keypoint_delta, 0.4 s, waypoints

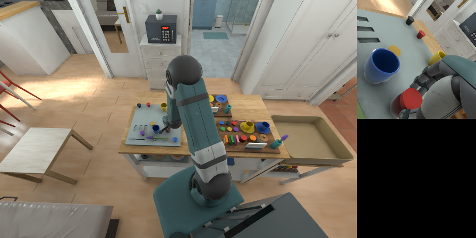R -78 773 516, -1 100 2, -39 -2 92, 34, tips 15 21 125, 22 71 126, 4 71 125. Base. Head -24 53. Camera 1644, 0 80 61, 100 0 0

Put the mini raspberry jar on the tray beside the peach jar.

R552465544489500511511500488t501509498i500494499m500497499
